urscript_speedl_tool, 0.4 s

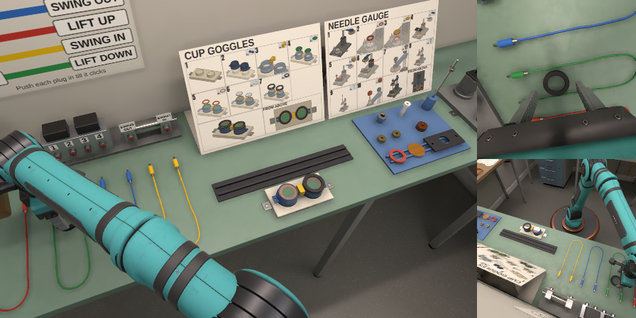R -413 770 402, 0 100 0, 40 0 -92, 73. Camera 821, 3 80 60, 100 -3 0

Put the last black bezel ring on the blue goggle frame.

speedl(in_tool([0.003, 0.002, -0.001, 0.00, 0.00, 0.00]), a=5)
rq_move(85)
